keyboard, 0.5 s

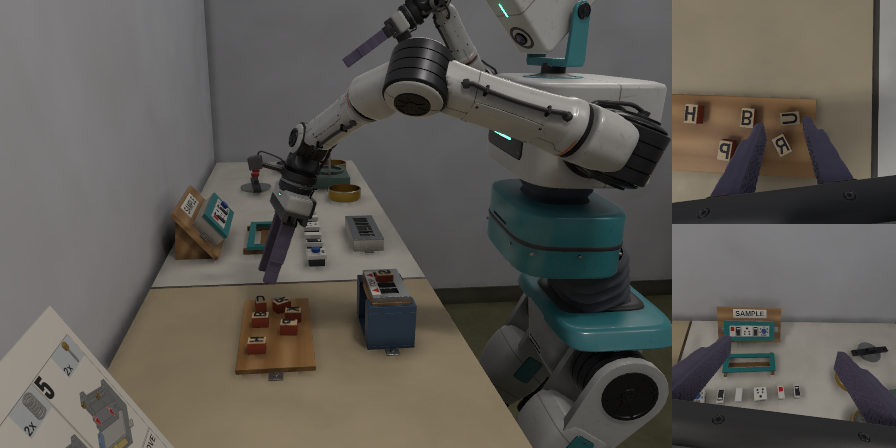R 38 36 1451, -80 59 8, 9 -1 100, 128. L -128 412 953, -32 95 -9, -28 -1 96, 46. Base. Camera 505, 0 31 95, 100 0 0

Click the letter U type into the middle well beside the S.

L> a14 f23 w3 k1 e2
